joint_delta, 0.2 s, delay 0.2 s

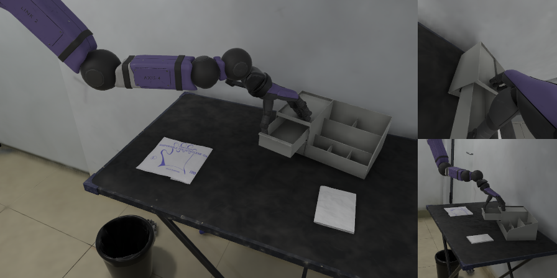R joints -18 32 68 -19 -52 -21, 641 273 863, 32 -9 -94, 59 80 12, 93, tips 17 -17 119, 21 111 116, 4 111 121, -13 107 119, -28 101 99. Torso joints 282. Base. Camera 766 -516 1352, -34 75 -57, 91 41 0

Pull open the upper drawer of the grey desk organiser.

R499501496500494499481t499530504i500482505m500488502r500499500l500501500
